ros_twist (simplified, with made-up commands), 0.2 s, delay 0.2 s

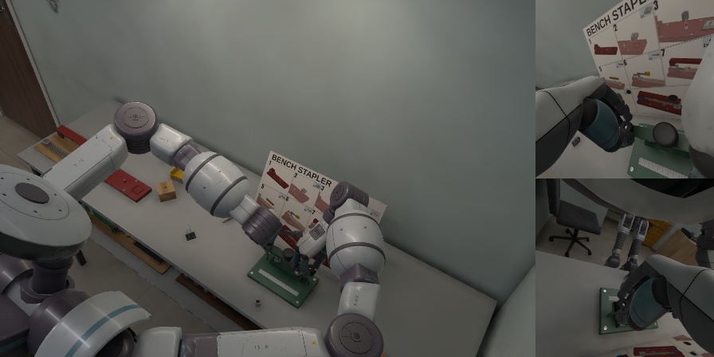R 670 -331 114, -2 0 -100, -89 45 2, 21, tips 21 37 153, 34 78 155, 9 78 155. L 670 -171 116, 1 1 -100, -79 -61 -1, 21, tips 22 -35 154, 34 -76 156, 9 -77 155. Base. Camera -37 -653 1250, 58 40 -71, 58 -82 1

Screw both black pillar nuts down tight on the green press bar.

right_twist: {linear: {x: -0.003, y: -0.001, z: -0.001}, angular: {x: 0.01, y: -0.01, z: -1.52}}
right_gripper: {position: 0.004}
right_thumb: {thumb_x: -0.001, thumb_y: 0.001, thumb_z: 0.000}
right_index: {index_x: 0.000, index_y: 0.000, index_z: 0.000}
right_middle: {middle_x: 0.000, middle_y: 0.000, middle_z: 0.000}
left_twist: {linear: {x: -0.004, y: 0.003, z: 0.000}, angular: {x: 0.02, y: 0.00, z: -1.53}}
left_gripper: {position: 0.003}
left_thumb: {thumb_x: 0.000, thumb_y: -0.008, thumb_z: -0.005}
left_index: {index_x: -0.001, index_y: 0.008, index_z: -0.003}
left_middle: {middle_x: 0.000, middle_y: 0.010, middle_z: -0.005}
cmd_vel: {linear: {x: 0.000, y: 0.000}, angular: {z: 0.00}}
